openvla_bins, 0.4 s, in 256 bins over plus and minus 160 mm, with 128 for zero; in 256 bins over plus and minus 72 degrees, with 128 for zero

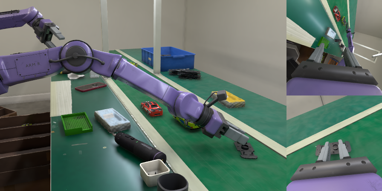R 301 127 815, 88 47 10, -6 31 -95, 28. L -376 -228 1173, 68 67 -29, 45 -70 -56, 64. Camera 419, -1 -95 -31

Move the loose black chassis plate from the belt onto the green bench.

131 136 130 128 128 128 77 128 128 128 128 128 128 173
